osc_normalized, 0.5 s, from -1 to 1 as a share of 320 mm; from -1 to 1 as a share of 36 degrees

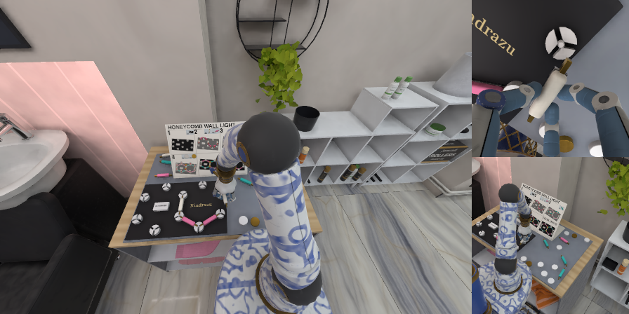R 390 168 78, 0 6 -100, 19 -98 -6, 19, tips 0 -19 147, 13 10 145, -14 10 145. Base. Head -4 47. Camera 20 145 749, 68 -5 -73, -7 -100 0

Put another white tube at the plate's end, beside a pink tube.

[-0.014, 0.063, -0.052, 0.008, 0.014, -0.265, 0.94, 0.000, 0.000, 0.000, 0.000, 0.000, 0.000, 0.000, 0.000, 0.000, 0.000, 0.000, 0.000, 0.000, 0.000]
